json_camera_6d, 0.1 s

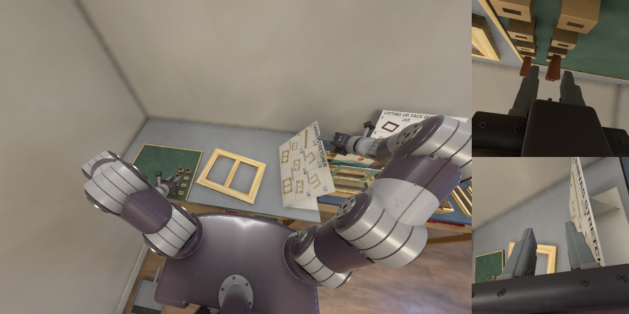R 400 -79 701, -28 -26 92, 86 35 36, 40. L -342 122 894, 13 -31 94, -99 -13 9, 31. Base. Camera 885, 0 -56 -83
{"right": {"position": [0.400, -0.079, 0.701], "rotation": [0.423, -0.897, -0.130, 0.862, 0.354, 0.361], "gripper": 0.040}, "left": {"position": [-0.342, 0.122, 0.894], "rotation": [-0.089, 0.943, 0.320, -0.988, -0.125, 0.094], "gripper": 0.031}, "base": [0.000, 0.000, 0.000]}

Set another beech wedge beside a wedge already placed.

{"right": {"position": [0.401, -0.079, 0.701], "rotation": [0.423, -0.897, -0.130, 0.862, 0.354, 0.362], "gripper": 0.040}, "left": {"position": [-0.344, 0.122, 0.897], "rotation": [-0.089, 0.943, 0.320, -0.988, -0.125, 0.094], "gripper": 0.031}, "base": [0.000, 0.000, 0.000]}
